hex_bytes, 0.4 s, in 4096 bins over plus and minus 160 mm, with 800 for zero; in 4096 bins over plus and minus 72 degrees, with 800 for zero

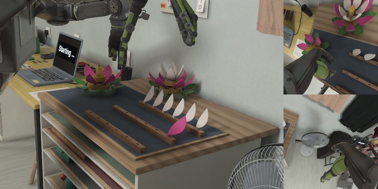R 33 106 712, 0 100 -1, 100 0 8, 96, tips 15 -12 123, 21 106 124, 4 106 125, -13 107 122, -28 104 102. L -68 326 1439, -1 84 -54, 0 -54 -84, 20, tips 15 -29 124, 24 -64 125, 6 -64 125, -10 -40 66, -22 -39 60. Base. Camera 493, 1 29 96, 100 -4 0

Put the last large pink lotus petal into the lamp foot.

7F4803805800800800000800800800800800800800800800800800800800800800B65B68ADD7E270797CC9D800800800800800800800800800800800800800800800800800800
